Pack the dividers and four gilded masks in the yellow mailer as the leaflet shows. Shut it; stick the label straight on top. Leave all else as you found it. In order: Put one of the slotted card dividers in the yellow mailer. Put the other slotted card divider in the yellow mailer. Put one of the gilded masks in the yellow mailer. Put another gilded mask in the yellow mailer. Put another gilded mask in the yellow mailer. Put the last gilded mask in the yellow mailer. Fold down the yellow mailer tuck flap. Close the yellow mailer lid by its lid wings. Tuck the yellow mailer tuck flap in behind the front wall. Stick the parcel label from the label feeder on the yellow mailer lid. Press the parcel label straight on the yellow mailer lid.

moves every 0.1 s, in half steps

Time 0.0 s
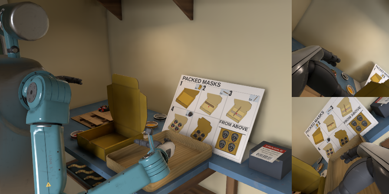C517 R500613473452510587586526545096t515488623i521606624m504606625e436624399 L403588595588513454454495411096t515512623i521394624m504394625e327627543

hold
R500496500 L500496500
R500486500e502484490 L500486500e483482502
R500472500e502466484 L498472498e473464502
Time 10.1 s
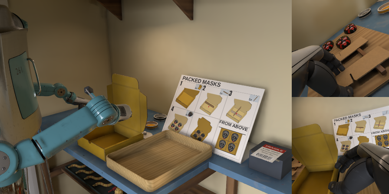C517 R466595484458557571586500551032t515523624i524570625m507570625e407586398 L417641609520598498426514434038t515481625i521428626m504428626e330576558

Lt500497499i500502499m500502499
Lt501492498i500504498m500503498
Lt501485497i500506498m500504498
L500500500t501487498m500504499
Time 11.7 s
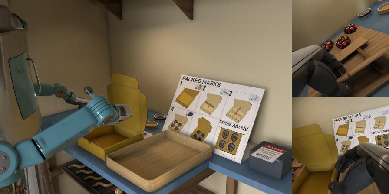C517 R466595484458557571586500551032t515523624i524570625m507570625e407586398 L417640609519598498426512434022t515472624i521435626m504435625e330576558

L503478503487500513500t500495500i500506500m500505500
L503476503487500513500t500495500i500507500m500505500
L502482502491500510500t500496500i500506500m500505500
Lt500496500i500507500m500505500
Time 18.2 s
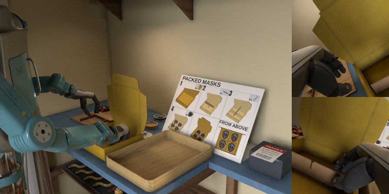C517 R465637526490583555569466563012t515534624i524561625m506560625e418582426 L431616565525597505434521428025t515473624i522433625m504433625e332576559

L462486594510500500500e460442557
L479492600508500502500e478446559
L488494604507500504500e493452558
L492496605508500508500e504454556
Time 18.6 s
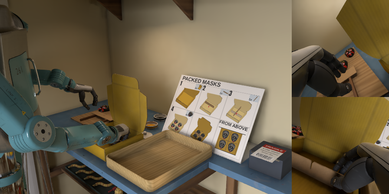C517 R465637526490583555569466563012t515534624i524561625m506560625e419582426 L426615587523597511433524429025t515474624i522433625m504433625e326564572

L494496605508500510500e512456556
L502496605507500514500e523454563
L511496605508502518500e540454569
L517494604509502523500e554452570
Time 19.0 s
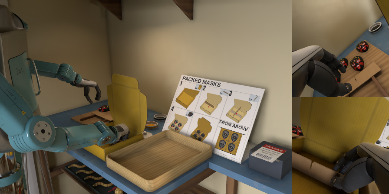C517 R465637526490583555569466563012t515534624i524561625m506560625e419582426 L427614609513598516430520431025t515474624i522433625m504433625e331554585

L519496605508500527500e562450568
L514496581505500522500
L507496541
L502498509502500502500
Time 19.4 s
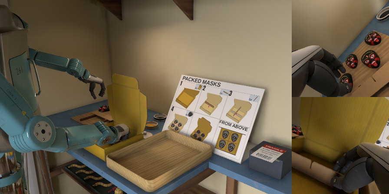C517 R465637526490583555569466563012t515534624i524561625m506560625e418582426 L429613622501598518428513432025t515474624i522433625m504433625e340546595

hold
hold
L502520500t500503500i500497500m501497500
L503538503t500509500i500491500m501491500
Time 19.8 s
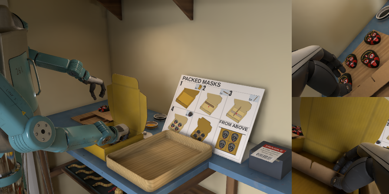C517 R465637526490583555569466563012t515534624i524561625m506560625e418582426 L429616622501598519428513432028t515475624i522432625m504431625e341547595

L503548503502500500500t500513500i500487500m500487500
L503548503
L505548503m500494500
L505546503
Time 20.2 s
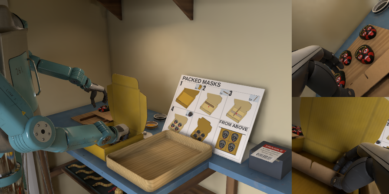C517 R465637526490583555569466563012t515534624i524561625m506560625e418582426 L430626623500598520428514432052t515486624i522420625m504419625e344554592

L505546503
L503546503
L502542502e513522489
L500538500
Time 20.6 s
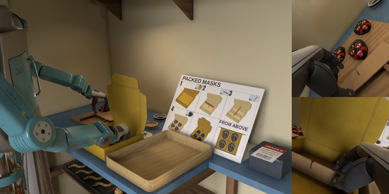C517 R465637526490583555569466563012t515534624i524561625m506560625e418582426 L431635624500598520428514432052t515487624i522420625m504419625e346560589

L500536500
L500532500
L500518500
L500508500
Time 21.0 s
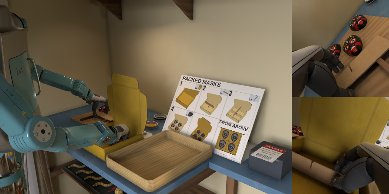C517 R465637526490583555569466563012t515534624i524561625m506560625e418582426 L431640624500598520428514432053t515487624i522420625m504419625e348564587

L500502500
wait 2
Lt500494500i499506500m500506500
Lt500488500i499511500m500511500
Lt500488500i500512500m500512500
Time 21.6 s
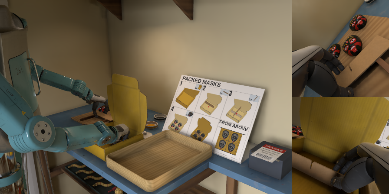C517 R465637526490583555569466563012t515534624i524561625m506560625e418582426 L431641624500598519428514432039t515481624i521427625m504426625e348564587

Lt500498500i500501500m500501500
Lt501495499i500501499m500499499
Lt501489498i500504499m500500499
Lt501488498i500507499m500503499
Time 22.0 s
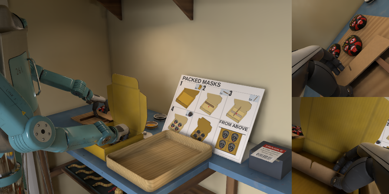C517 R465637526490583555569466563012t515534624i524561625m506560625e418582426 L431641624500598519428514432037t515478624i521427625m504426625e348564587

Lt501488498i500509499m500505499
hold
Lt500495499i500505499m500505499
Lt500496500m500504500
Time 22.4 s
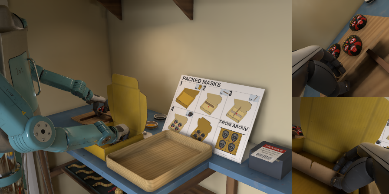C517 R465637526490583555569466563012t515534624i524561625m506560625e418582426 L431641624500598520428514432018t516467622i521436624m504432624e348564587

Lt499506502i500497501m500499501
Lt499506502
Lt499507502m500500501
Li500499501
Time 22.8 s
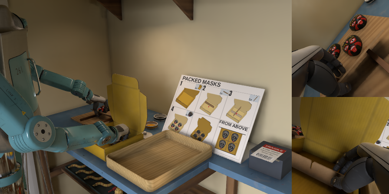C517 R465637526490583555569466563012t515534624i524561625m506560625e418582426 L431641624500598520428514432025t515472624i521433625m504432625e348564587

hold
hold
hold
hold
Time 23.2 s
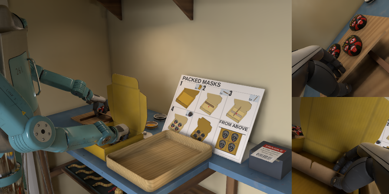C517 R465637526490583555569466563012t515534624i524561625m506560625e418582426 L431641624500598520428514432026t515474625i521433626m504433625e348564587

L502490502495500505500t501495500i500504500m500503500
L502480502489500512500t501494500i500506500m500505500
L503474503487500513500t500494500i500506500m500505500
L504476501487500513500t500495500i500506500m500505500
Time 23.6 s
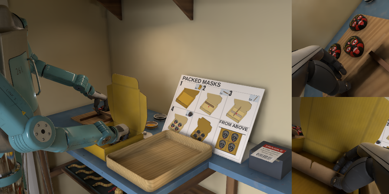C517 R465637526490583555569466563012t515534624i524561625m506560625e418582426 L431637624493599513427504431015t515468625i521439626m504438625e350559591

L502484500t500495500i500506500m500505500
Lt500495500i500506500m500505500
L498500500500500502500t500495500i500506500m500505500
Lt500495500i500507500m500505500
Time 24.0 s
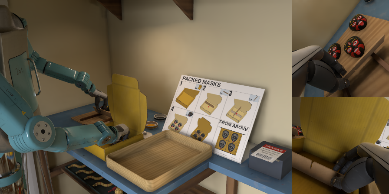C517 R465637526490583555569466563012t515534624i524561625m506560625e418582426 L431635624490599510427500432004t515463625i521444626m504444625e352556594

Lt500499499i500501499m500505500
Lm500505500
Lt501484495i499512496m500503498
L500494498t503471488i498520492m500506495
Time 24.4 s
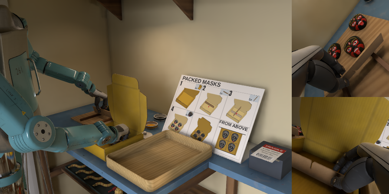C517 R465637526490583555569466563012t515534624i524561625m506560625e418582426 L431635624490599510427500432000t515461624i521447626m504447625e352556594

L496466489500502500500t505463482i497526488m501509494
L491436477500504500500t505467482m501512493
L479432448500508498500m501513493
L468446417498512498500
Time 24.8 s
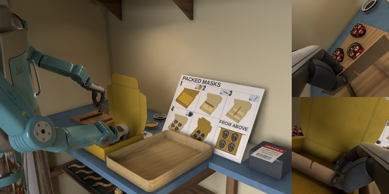C517 R465637526490583555569466563012t515534624i524561625m506560625e418582426 L428624616492599511424501435000t515458624i522448626m506445625e347548597

L463460401498518500500t505468483
L464470397500522500500e455482490
L471480405500528498500e463482491
L478488415498534498500
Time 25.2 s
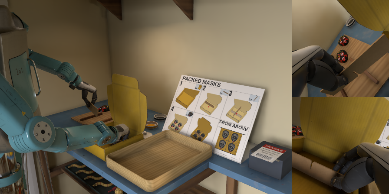C517 R465637526490583555569466563012t515534624i524561625m506560625e418582426 L421618596495599512414502449000t515458624i522448626m506445625e337544595

L486492425498540498500
L491496432498540498500
L494498437498540498500
L498498438498540498500
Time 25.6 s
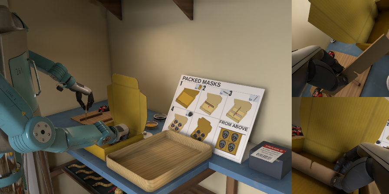C517 R465637526490583555569466563012t515534624i524561625m506560625e418583426 L420617581500599512403503476000t515458624i522448626m506445625e333541594

L508498440500540498500
L516500446500540498500e534484522
L528500451498540498500e551482528
L535502453498540498500e559486528
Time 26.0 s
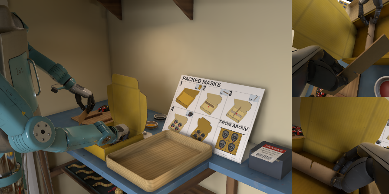C517 R465637526490583555569466563012t515534624i524561625m506560625e418582426 L424617570506599512400505505000t515458624i522448626m506445625e339537598

L541502454498538498500e562494525
L541502456499538496500t506468483m499514492e557498519
L541502456499540496500e553506512
L541502456498540498500
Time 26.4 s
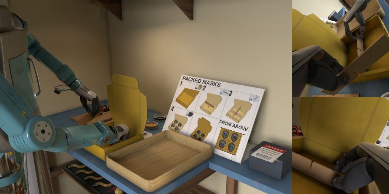C517 R465637526490583555569466563012t515534624i524561625m506560625e418582426 L433617561511599510406507533000t516458624i522448626m507446625e351537602

L543502455498540498500
L547504455498540498500
L562504453498538498500
L579506452499538496500
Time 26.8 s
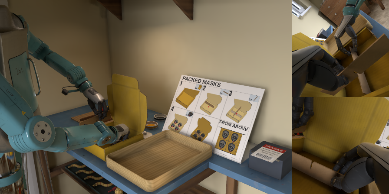C517 R465637526490583555569466563012t515534624i524561625m506560625e418582426 L444619551514599506419509558000t516458624i522448626m507446625e362544602

L592506449499538496500
L593506452499536496500
L563502467498524498500
Lt507468483
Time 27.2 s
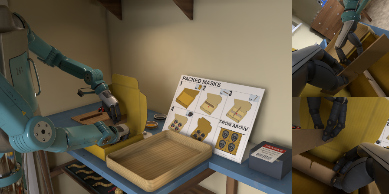C517 R466637526490583555569466563012t515534624i524561625m506560625e418582426 L460620543517599502433510573000t516458624i522448626m507446625e378553597

hold
L500498502
hold
L502510502498496500500
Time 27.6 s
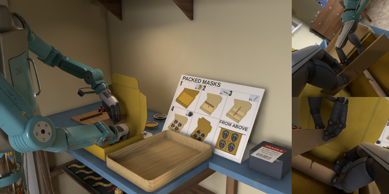C517 R465637526490583555569466563012t515534624i524561625m506560625e418582426 L460620543517599501433511573000t516458624i522448626m507446625e378553597

L499530504496492501500
L497544505495490503500m498515491
L498542502
L500534500498496500500m500514492
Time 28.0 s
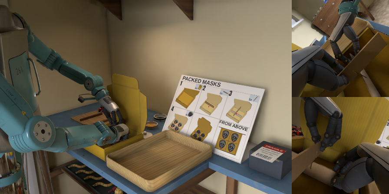C517 R465637526490583555569466563012t515534624i524561625m506560625e418582426 L459628544516599500429512569000t516459624i522447626m501448624e378556595

L500526500i497525487m504508496
L500524502m502509495
L500522500m498512493
L500524500
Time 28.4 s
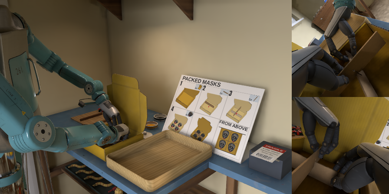C517 R465637526490583555569466563012t515534624i524561625m506560625e418582426 L459633544516599499428512568000t517458624i521447626m506447624e378559593

L498526500
L498528500
L496530499
L492532498
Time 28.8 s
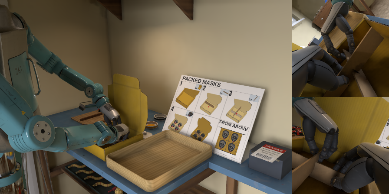C517 R465637526490583555569466563012t515534624i524562626m506560625e419582426 L460636544518598499428514568000t516458624i521447626m508447624e379560592

Ri499499500 Lt503467482m497509495
L490530498
Ri499497499
Ri500496499
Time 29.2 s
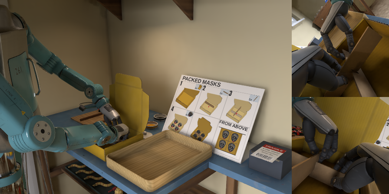C517 R465637526490583555569466563013t515534624i524562626m506560625e419582426 L460636544518598499428514568000t514458624i521447626m504447625e379560592

hold
Ri500495499
L492522500503502503500
Ri499495499 L494504499507508497500
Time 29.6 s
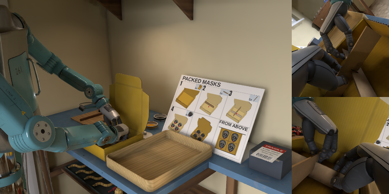C517 R465637526490583555569466563012t515534624i524560626m506560625e419582426 L460636544518598499429514569000t515458624i521447626m503446625e379560592

Ri499496499 L497488497511512488500
L496484499516518483500
L496488501519520482500
Ri500502500 L496494499513514489500
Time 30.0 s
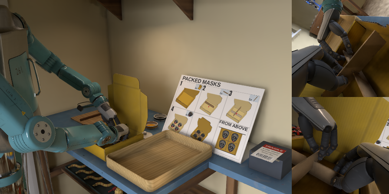C517 R465637526490583555569466563010t515534624i523557625m506560625e418582426 L459634543529596507439513578000t515458624i521447626m503446625e377559593

hold
hold
hold
Ri501501500 L500502502495502503500
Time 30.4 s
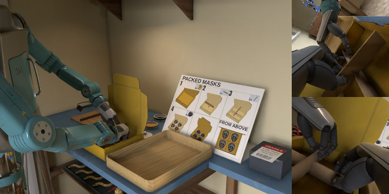C517 R465637526490583555569466563011t515534624i523559625m506560625e418582426 L459633543529595507440512579000t515458624i521447626m503446625e377559593

L501506504488502508500
L503510507488500509500
L503512505492500508500
L500512502495500505500
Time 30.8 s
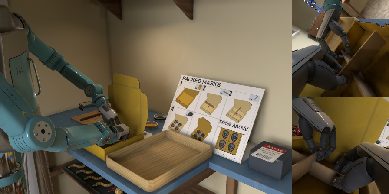C517 R465637526490583555569466563011t515534624i524560625m506560625e418582426 L459635544524597500440515579000t515458624i521447626m503446625e381556594

L500510500497500503500
L500510498497500503500
L500512498497500503500
L500512498497500503500
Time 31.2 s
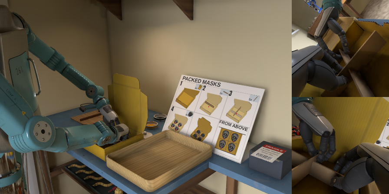C517 R465637526490583555569466563011t515534624i524560625m506560625e418582426 L459638544522598498439515578000t515458624i521447626m503446625e382557594

L498512498497500503500
L499510496497500503500
L498510498
hold
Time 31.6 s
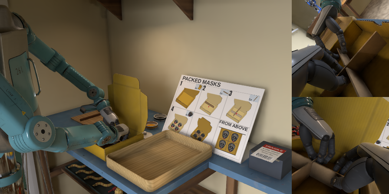C517 R465637526490583555569466563011t515534624i524560625m506560625e418582426 L459640543520598496439515578000t515458624i521447626m503446625e383558593

L500502500
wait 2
Rt500494500i500506500m500506500 Lt502481492i499515494m501506497
R500494500t500489500i500511500m500511500 L500500500t500498500i500501500m500501500
R500468502 Lt500501500i500499500m500499500
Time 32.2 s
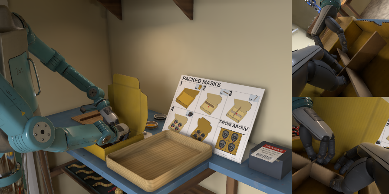C517 R465636526490583555569466564026t515527624i524567625m506568625e418582426 L459639543520598497439515578000t514459624i521445627m504446625e383558593

R498440498500500502500t500493500 L500496500t500501500i500499500m500499500
R501426478502502509500 L500478500t500501499i500498499m500498499
R504426456505504515500 L500456500t500502499i500498499m500497499
R505432433507506524500 L495436503498494500500t500508500i500487500m500492500
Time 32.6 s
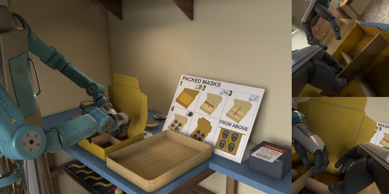C517 R466621520485581557573470561034t515522624i524571625m506571625e414585420 L459633543520598497439515578004t514461623i521443626m504443624e382556594

R504436419510506529500 L490430508496488501500t501514500i500487499m500488500
R504438413511506533500e509496418 L482448516491478504500t501511501i500491500m500491501
R504440413511506533500e511490418 L477472521488468506500
R506440413511506533500 L474486523488464508500
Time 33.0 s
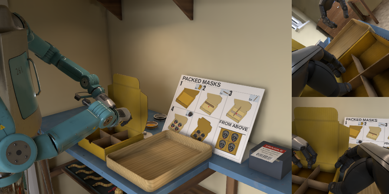C517 R466607502471571564581484556034t515522624i524571625m506571625e414585404 L455624547518598494425518564026t515474624i521432626m504432625e375550599

R504440411513506534500 L474488525487462505500
R504440411513506534500 L473490527487462505500i500501499
R502444418511506533500 L472490524488464506500
R501464449505504522500 L472490524488464508500
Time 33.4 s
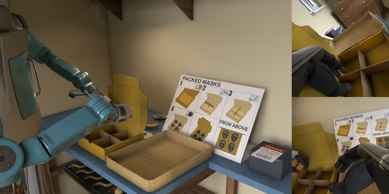C517 R466595485459558570586499551034t515522624i524571625m506571625e414582390 L449621552516598490411519541026t515474624i521433625m504432625e365549600

L473492527488462508500
R500498498 L473492527488462506500
L474490525488462506500
L472490522488464506500
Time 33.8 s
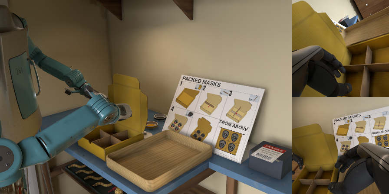C517 R466594484458558570586500551034t515522624i524571625m506571625e414581388 L443619557515598485402517513026t515474624i521433625m504432625e353549598

L472490524488464508500
L471492526488462508500
L473492527488462506500
L474490525488464506500
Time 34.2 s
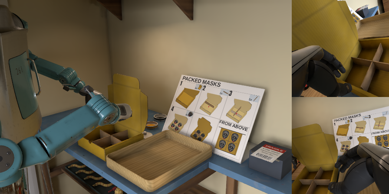C517 R466594484458558570586500551034t515522624i524571625m506571625e414581388 L438617562516597480402513485026t515474624i521433625m504432625e343551594

L474490525488464506500
L475492527490462506500
L479494528491462504500
L485498531494462501500
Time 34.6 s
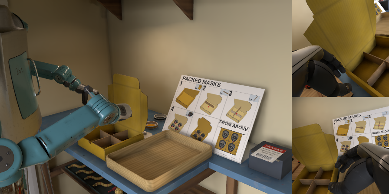C517 R466594484458558570586500551034t515522624i524571625m506571625e414581388 L433615568518596477409508458026t515474624i521433625m504432625e333554587

L490500535496462501500
L492500535498460502500
L494500536498460500500
L494500536498462500500
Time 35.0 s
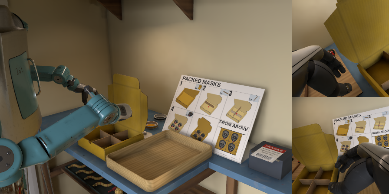C517 R466594484458558570586500551034t515522624i524571625m506571625e414581388 L431615576524595481425506434026t515474624i521433625m504432625e329562577

L494500534498462500500
L494500534498462500500e503534462
L494502536498460500500e506532464
L494500536498460500500
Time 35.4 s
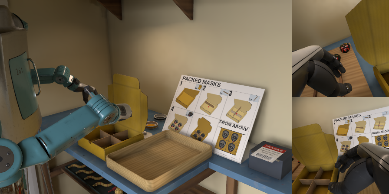C517 R466594484458558570586500551034t515522624i524571625m506571625e414581388 L430616583529595487447505416026t515474624i521433625m504432625e329569569

L494500536498462500500
L494500536498462500500
L494500536498460500500
L496502536498460500500
